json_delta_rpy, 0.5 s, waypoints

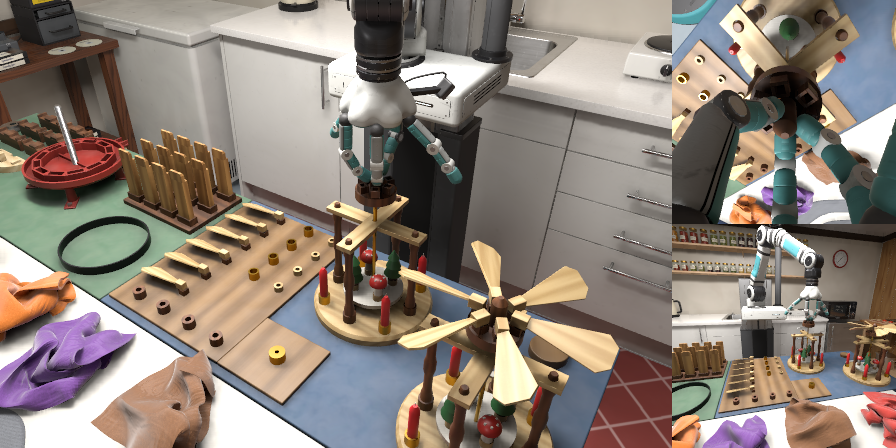R 531 242 1109, -3 -1 -100, 100 -9 -3, 13, tips 0 -13 147, 112 -36 129, 10 12 146, -8 13 147, -112 -36 129. Base. Camera 1142 616 1509, -66 -49 -57, -58 81 -2

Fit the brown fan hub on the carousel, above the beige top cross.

{"arm": {"position": {"x": -0.2, "y": 0.1, "z": -6.1}, "rotation": {"roll": 0.0, "pitch": 0.0, "yaw": -0.1}, "grip": 0.00, "thumb": {"thumb_x": 0.0, "thumb_y": 10.5, "thumb_z": -6.0}, "index": {"index_x": 0.1, "index_y": 0.1, "index_z": 0.1}, "middle": {"middle_x": -8.4, "middle_y": -7.9, "middle_z": -6.3}, "ring": {"ring_x": 8.0, "ring_y": -8.4, "ring_z": -6.4}, "little": {"little_x": 0.5, "little_y": 0.1, "little_z": 0.4}}}
